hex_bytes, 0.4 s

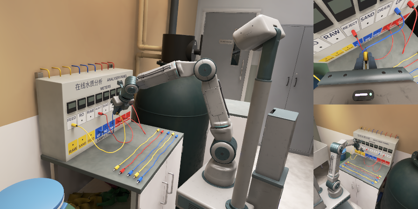R -197 386 1134, -40 79 46, 74 -1 67, 14. Base. Camera 605, 2 28 96, 100 -7 0

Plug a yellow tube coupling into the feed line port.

77F5458FCA2186254BFFF800800800
